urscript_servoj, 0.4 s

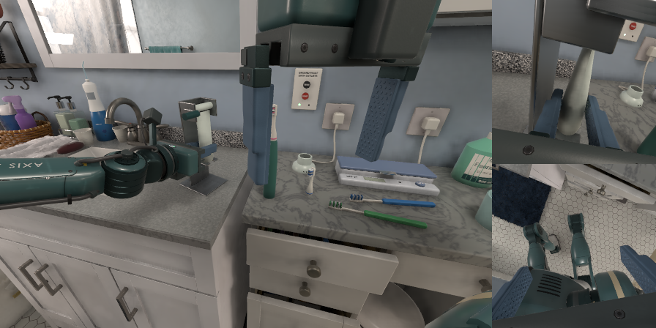R joints 158 42 -102 112 -31 104 -108, 245 -152 229, 0 0 -100, 0 -100 0, 110. L joints 110 20 -112 98 1 -24 -69, 581 -102 114, 66 -74 -14, -75 -67 -1, 29. Torso joints 209. Camera 115 -32 306, 83 -31 -46, -35 -94 0
servoj([2.7519, 0.7350, -1.7715, 1.9467, -0.5367, 1.8135, -1.8849]) # right
rq_move(0) # right
servoj([1.9249, 0.3563, -1.9499, 1.7036, 0.0124, -0.4140, -1.2048]) # left
rq_move(189) # left
set_torso([0.209])

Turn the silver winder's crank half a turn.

servoj([1.9276, 0.3630, -1.9507, 1.7134, 0.0123, -0.4167, -1.2053]) # left
rq_move(170) # left
